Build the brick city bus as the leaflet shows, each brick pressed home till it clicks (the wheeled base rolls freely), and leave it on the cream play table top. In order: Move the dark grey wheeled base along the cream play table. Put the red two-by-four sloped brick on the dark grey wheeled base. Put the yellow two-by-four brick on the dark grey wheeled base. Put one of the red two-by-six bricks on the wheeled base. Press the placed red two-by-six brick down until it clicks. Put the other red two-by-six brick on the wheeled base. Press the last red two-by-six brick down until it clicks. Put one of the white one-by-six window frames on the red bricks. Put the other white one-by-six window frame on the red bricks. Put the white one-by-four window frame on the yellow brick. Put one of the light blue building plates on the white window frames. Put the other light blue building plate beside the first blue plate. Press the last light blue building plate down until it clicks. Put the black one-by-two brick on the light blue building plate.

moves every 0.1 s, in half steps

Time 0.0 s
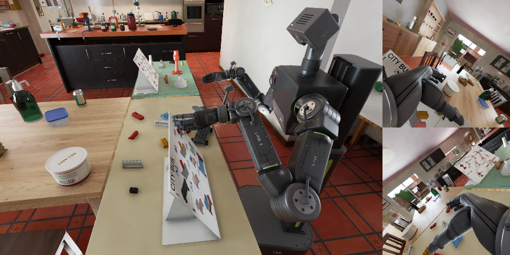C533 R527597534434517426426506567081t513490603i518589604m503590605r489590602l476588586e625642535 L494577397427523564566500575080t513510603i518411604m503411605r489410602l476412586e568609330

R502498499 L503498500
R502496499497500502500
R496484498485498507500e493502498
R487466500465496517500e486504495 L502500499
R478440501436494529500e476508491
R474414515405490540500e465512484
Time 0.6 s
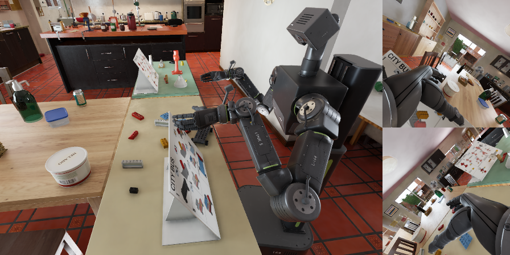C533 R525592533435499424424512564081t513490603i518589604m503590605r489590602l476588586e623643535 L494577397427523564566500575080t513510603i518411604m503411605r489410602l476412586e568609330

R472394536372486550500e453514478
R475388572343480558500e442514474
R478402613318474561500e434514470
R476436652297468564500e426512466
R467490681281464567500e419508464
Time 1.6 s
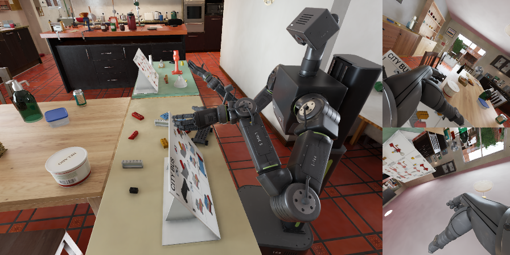C533 R506593587490465593404480482081t513490603i518589604m503590605r489590602l476588586e593645521 L494578397427523564566500575080t513510603i518411604m503411605r489410602l476412586e568609330

R406706469328492529500e436482476
R420676438353496519500e446482479
R440636428384500510500e457484483
R461594436418502505500e467488487
R478556459450502500500e480492493
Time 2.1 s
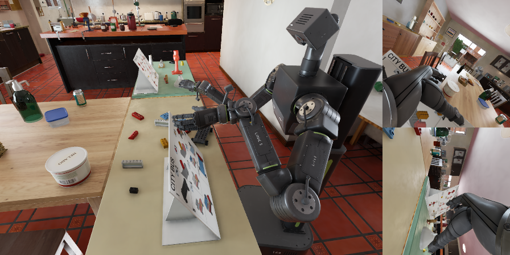C533 R490631577486557581408462512081t513490603i518589604m503590605r489590602l476588586e583642517 L494578397427523564566500575080t513510603i518411604m503411605r489410602l476412586e568609330

R490526477474500499500
hold
hold
hold
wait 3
R504498502
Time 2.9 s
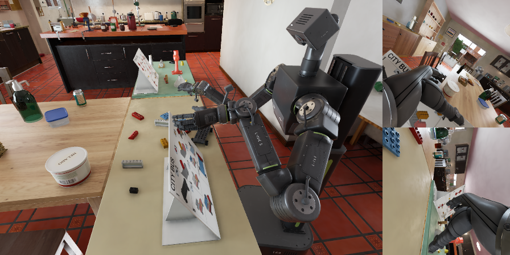C533 R489634574487566574408464516081t513490603i518589604m503590605r489590602l476588586e582641516 L494578397427523564566500575080t513510603i518411604m503411605r489410602l476412586e568609330

R504496502
hold
hold
R503498500
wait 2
B500501500
B498507499
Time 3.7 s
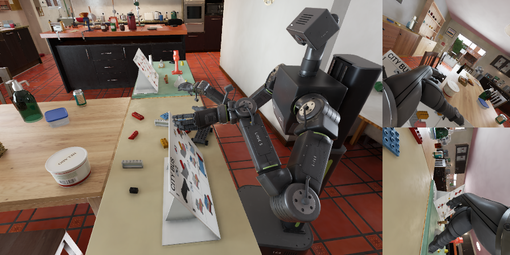C533 R489634574487566574408464516081t513490603i518589604m503590605r489590602l476588586e582642516 L494577397427523564566500575080t513510603i518411604m503411605r489410602l476412586e568609329

B494516497
B490526495
B488535494
B485543493
B483550492
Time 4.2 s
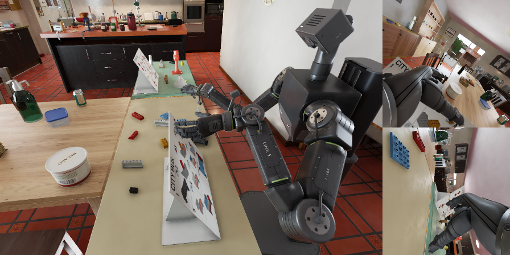C533 R496634561488566574408464517081t513490603i518589604m503590605r489590602l476588586e587642501 L497577384428523565567500574080t513510603i518411604m503411605r489410602l476412586e569609314

B481555490
B480559490
B479561490
B478563489
B478563489
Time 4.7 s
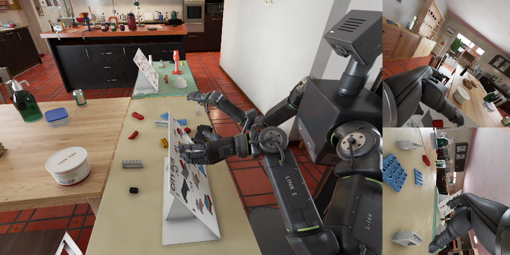C533 R507634532491566575409464521081t513490603i518589604m503590605r489590602l476588586e596642469 L502577355431523568570500571080t513510603i518411604m503411605r489410602l476412586e571609283

B479561489
B481557490
B482553491
B484547492
B486540493
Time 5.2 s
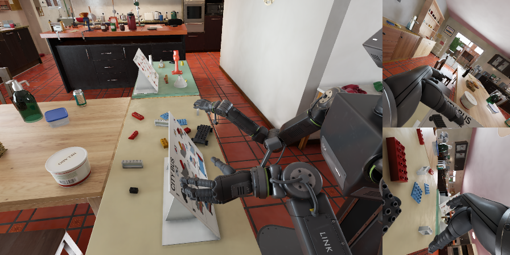C533 R517634504494566575410464524081t513490603i518589604m503590605r489590602l476588586e603641438 L505578327433523571573500569080t513510603i518411604m503411605r489410602l476412586e572609254

B489531495
B492522496
B495513498
hold
hold
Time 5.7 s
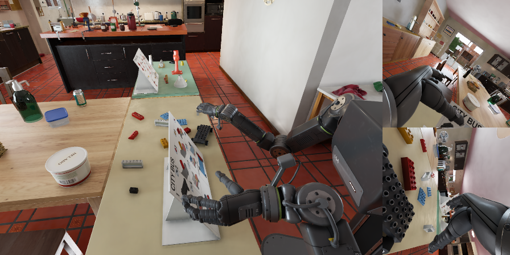C533 R520634494495566575410464525081t513490603i518589604m503590605r489590602l476588586e606641428 L506578318434523572574500568080t513510603i518411604m503411605r489410602l476412586e572609243

hold
hold
hold
hold
Rr500497501
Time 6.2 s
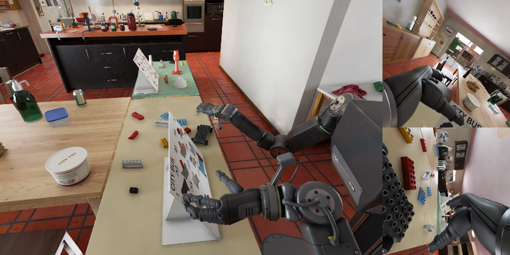C533 R520634495495566575410464525081t513490603i518589604m503590605r489590602l476588586e606642428 L506578318434523572574500568080t513510603i518411604m503411605r489410602l476412586e572609243

Ri501500500m501500500r500480500l501490505
Ri502500500r501451484l504464503
Rm502500500r502449462l506447484
Rr502466457l505456462
hold
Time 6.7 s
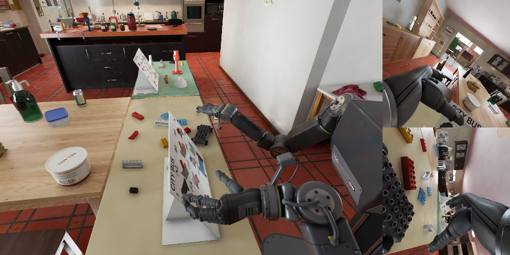C533 R520634495495566575410464525081t513490603i520589604m505590605r491535570l482535573e606642428 L506578318434523572574500568080t513510603i518411604m503411605r489410602l476412586e572609243

hold
Rr500500498
R502500499t500503501i500495501m500496500r500500496l500501496
R500502493499500498500t500505501m500495500
R498504481498500497500m500495500
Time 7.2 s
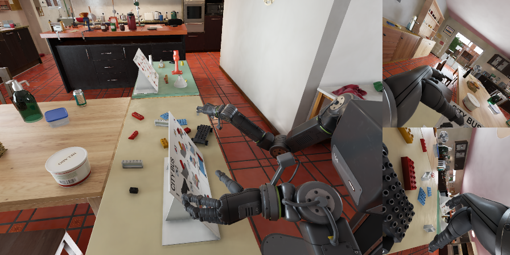C533 R520634494495566575410464526081t513492604i520585605m505587605r492533556l482532551e606642427 L506578319434523572574500568080t513510603i518411604m503411605r489410602l476412586e572609243

R493508465496500491500t500506502i500497501m500497501e496498498
R488512449492500486500t500501500i501500500m500499500e493496500
R482514433489500479500e484490505
R479514423485500474500i500501500e474484505
R478516419483500471500e462480494
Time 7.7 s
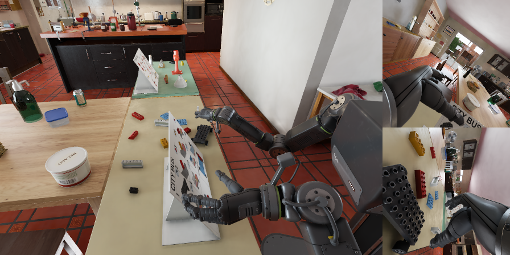C533 R517637483502570571407476527076t513495604i520584605m505584605r492533555l482533550e604641427 L506578318434523572574500568080t513510603i518411604m503411605r489410602l476412586e572609243

R479518420481500469500
R481522426484500472500
R485526441485500477500
R492534463489500483500
R499534486493500488500
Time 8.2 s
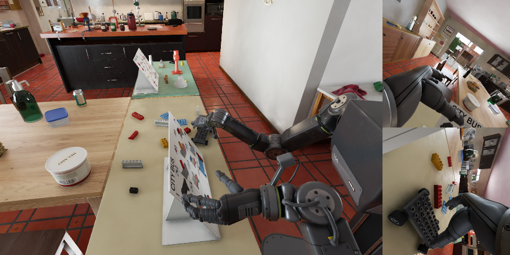C533 R514642469516576563404496529077t513495604i520584606m505584605r492533555l482533550e597638423 L506578318434523572574500568080t513510603i518411604m503411605r489410602l476412586e572609243

R503530500
R505520506498500497500
hold
R504504505
hold
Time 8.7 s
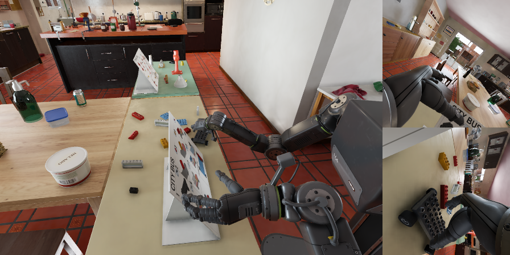C533 R514647470519576562404500529077t513495604i520584606m505584605r492533555l482533550e597638423 L506578318434523572574500568080t513510603i518411604m503411605r489410602l476412586e572609243

hold
hold
R501502502
R502506506
R503514510
R504522515
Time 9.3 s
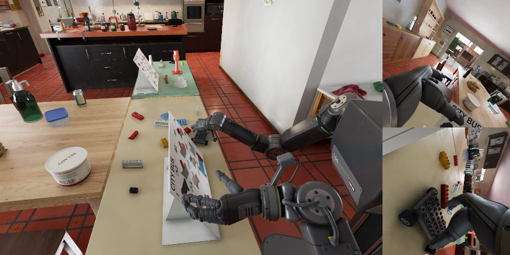C533 R514648471519576562404500529077t513495604i520584606m505584605r492533555l482533550e597638423 L506578318434523572574500568080t513510603i518411604m503411605r489410602l476412586e572609243

R506526518
R507526520
R507522520
R507518515
R506512511
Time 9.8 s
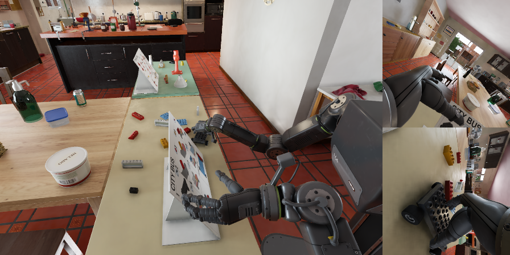C533 R515653474519576562404500529077t513495604i520584606m505584605r492533555l482533550e599639424 L506578318434523572574500568080t513510603i518411604m503411605r489410602l476412586e572609243

R505508506
R504504505
hold
hold
hold
Rt500503500i500499500m500497500
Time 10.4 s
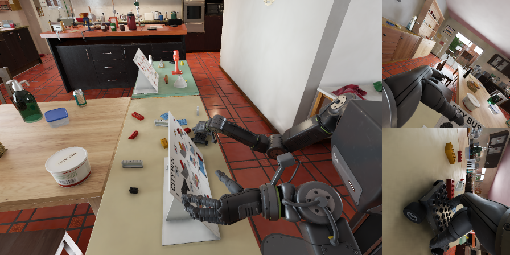C533 R516654475519576562404500529077t513495604i520584606m505584605r492533555l482533550e599639425 L506578318434523572574500568080t513510603i518411604m503411605r489410602l476412586e572609243

Rt500506500i500497500m500495500
Ri500497500m500495500
Rt500505500i500497499m500495500
Rt499505500i500497499m500495500
Rt499506500i500497500m500495500
